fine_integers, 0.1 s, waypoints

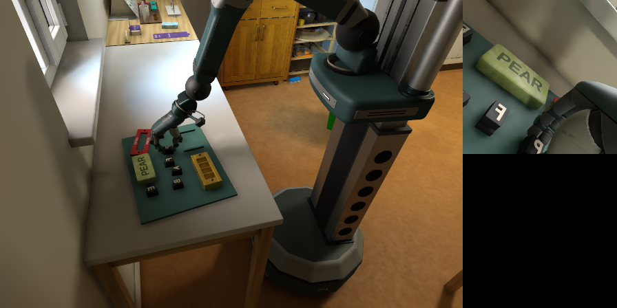R 628 43 832, 0 -2 -100, 100 8 0, 21, tips 15 26 125, 21 62 126, 4 63 125. Camera 542 796 1479, -12 -73 -67, -99 14 3
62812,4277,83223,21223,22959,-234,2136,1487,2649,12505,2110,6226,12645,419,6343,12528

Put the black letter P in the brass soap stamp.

62816,4284,83389,21338,22892,-211,636,1557,3557,12258,2103,5492,12385,415,6094,12418
